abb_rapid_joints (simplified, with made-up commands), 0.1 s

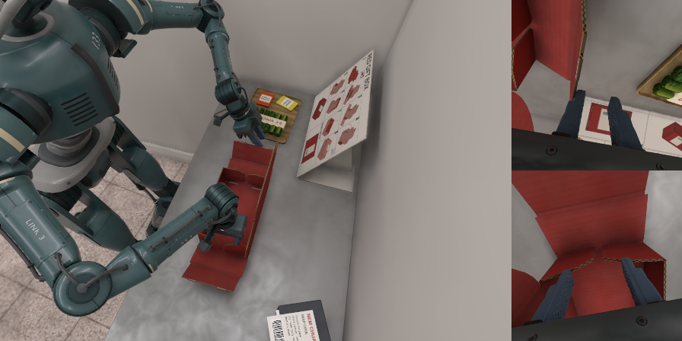R joints 63 31 -82 93 67 -85 -32, 457 -118 832, 0 0 -100, -100 -5 0, 60. L joints 56 57 -83 118 34 -69 74, 461 230 853, 51 2 -86, -5 100 -1, 29. Torso joints 419. Base. Camera 595 -441 1658, -12 56 -82, 96 27 5
T_ROB_R: MoveAbsJ [63.2,30.8,-81.7,92.8,66.6,-85.4,-31.7], v10, fine, tool0;
T_ROB_R: g_MoveTo 60.2;
T_ROB_L: MoveAbsJ [56.0,56.9,-82.9,118.3,34.0,-68.8,73.9], v10, fine, tool0;
T_ROB_L: g_MoveTo 29.4;
Set_torso [419.1];
Set_base [0.0,0.0,0.0];

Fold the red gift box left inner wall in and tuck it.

T_ROB_R: MoveAbsJ [62.8,30.6,-81.9,91.9,66.9,-85.0,-32.3], v40, fine, tool0;
T_ROB_L: MoveAbsJ [60.0,52.0,-82.6,120.0,36.8,-75.8,75.9], v300, fine, tool0;
T_ROB_L: g_MoveTo 60.3;
Set_torso [418.2];
Set_base [0.0,0.1,0.0];
